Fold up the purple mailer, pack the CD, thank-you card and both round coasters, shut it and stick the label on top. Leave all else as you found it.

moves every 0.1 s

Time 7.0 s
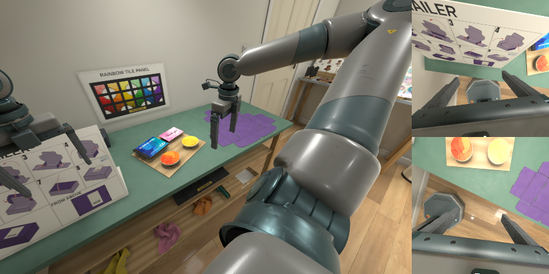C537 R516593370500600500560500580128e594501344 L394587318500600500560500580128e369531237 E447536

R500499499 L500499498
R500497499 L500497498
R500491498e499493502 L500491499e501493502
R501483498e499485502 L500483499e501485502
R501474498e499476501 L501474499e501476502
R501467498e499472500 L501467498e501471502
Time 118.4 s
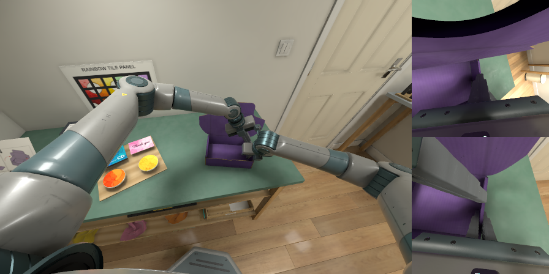C546 R555662368503591542600500492008e625596296 L555646376550586505586450493000e444560349 E509546

R501499499 L496525499
R501499499 L496526500
R501500499500500500510
R501501499500500500505
R501502499
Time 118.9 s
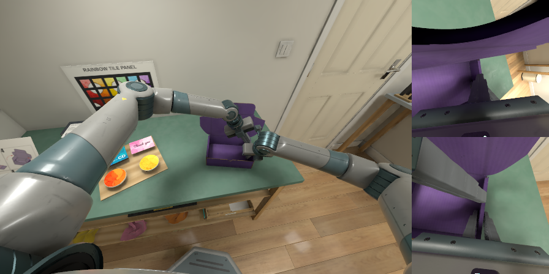C546 R556662369503591542600500492015e627596297 L556647378554584505584447493000e443564350 E509546

hold
hold
hold
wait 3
R501500501
R502500502
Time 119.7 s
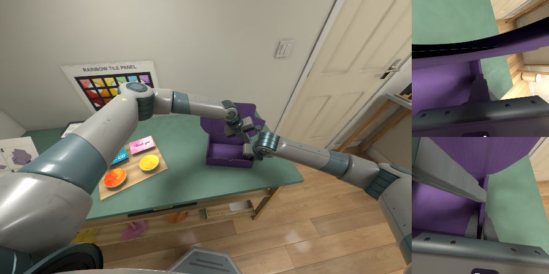C546 R556663369503591542600500492013e627597297 L556647378554584504584447493000e443564350 E509546

hold
hold
hold
hold
R498497501 L495502500e504490500
R496492501499500500512 L491485500e498478501
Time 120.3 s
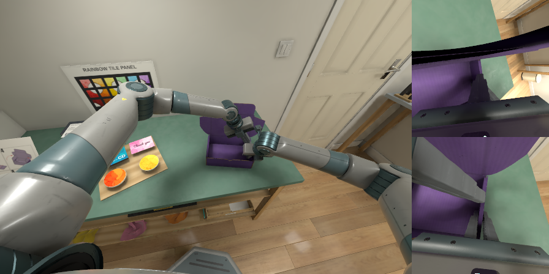C546 R556663369503591542600500492018e626597297 L555647377553585504585448494000e443564350 E509546

R496477499496500500500 L475478501e482474502
R496461496492500501500 L459471502e462475501
R496448493488500501500 L441474502e447480499
R496444492485499501500 L434478502e442484497
R499449494487494500500 L435477501501503502500
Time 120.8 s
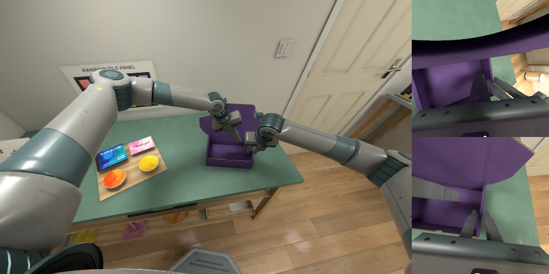C546 R555647367502595530600500493025e626588301 L537639378551586506586450493000e428555349 E509546

R503456497490489499503 L436477498501506504510
R508464499494484498500 L435479496502509505509
R510469501496481498505 L432487494502511507511
R511473501497480498500e507477500 L428494494502512507500e452494485
R512476502497479498500 L426499493502513507517e452496484
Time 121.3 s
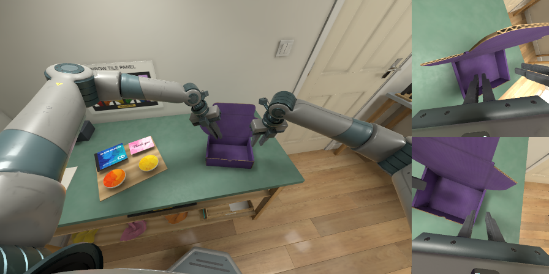C546 R558633367498597523599498515030e628577303 L511633377545589503588457481010e407549344 E509546

R513477502497479497500 L425501494502513507500e453496482
R513478502497479497500 L426502494502513507515e455498481
R513477502497480497500 L426503494502513508500e457500480
R514477502497480498503 L426502494502513508509e459500479
R515478502497480498500 L426503493502512508500e461499478
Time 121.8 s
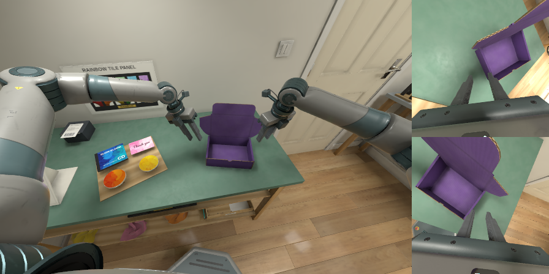C546 R563626368496598518592496540033e631570302 L485634375537593499587465466046e388548336 E509546

R515479502497479498500 L426503493502512508510e461499476
R515478502497479497500 L426503494502512507500e461499474
R515478502497479497500 L426503494502513507510e464499474
R515478502498480497500 L426503494502513507500
R516479502498480498504 L427502494503513508509
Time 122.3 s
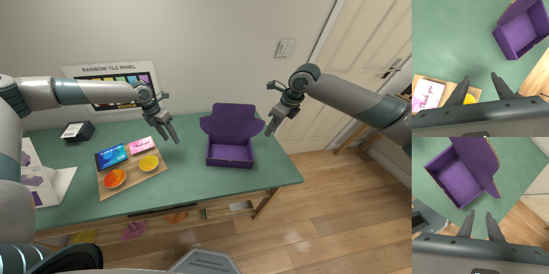C546 R569618369495599513576495564033e632564301 L455635373528596496583474450066e371547325 E509546

R516479502497480498500 L427502494503512508500
R516478502497480498500 L427502494503512508510e471499472
R516479502497479497500 L426503494502512508500e472499471
R516478502497479497500 L426503494502512508509e474501472
R516479502498479497500 L427502494502512508500e474502470
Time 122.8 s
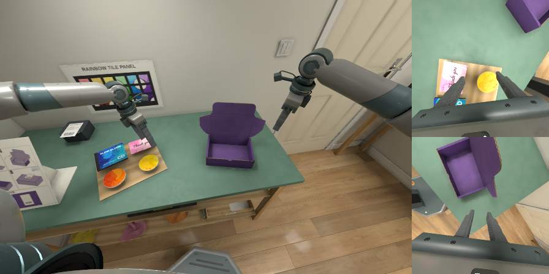C546 R576608371496600507553496585037e633559302 L423636371516599496574485435094e359547313 E509546

R516478502498480497503 L427502494503512508510e476502471
R516479502498480498500 L427503493503512508500e477503470
R516479502497480497500 L426502494503512507509e479503471
R516479502497479498500 L426502494502512507500
R516478502497479497503 L426502494502512507515
